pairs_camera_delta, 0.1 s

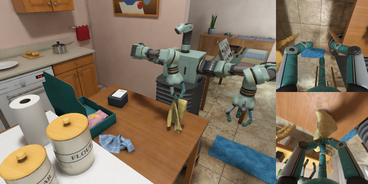R 225 32 931, 21 92 34, 63 -39 67, 3, tips 0 -6 145, 9 7 147, -8 7 147. L 498 139 809, 2 87 50, -100 -1 5, 55, tips 0 36 147, 31 -18 146, -31 -18 146. Base. Camera 710, -1 -87 -50

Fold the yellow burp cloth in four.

R: position x=-26 y=+13 z=+34 rotation rx=+0.2 ry=+0.0 rz=-0.1 grip=-3 thumb thumb_x=+0 thumb_y=+5 thumb_z=-3 index index_x=+0 index_y=-2 index_z=-1 middle middle_x=+0 middle_y=-3 middle_z=+0 | L: position x=+0 y=+0 z=+0 rotation rx=-0.1 ry=-0.1 rz=-0.1 grip=+1 thumb thumb_x=+0 thumb_y=+0 thumb_z=+0 index index_x=+0 index_y=-1 index_z=+0 middle middle_x=+0 middle_y=+0 middle_z=+0 | base forward=+0 left=+0 turn_left=+0.0
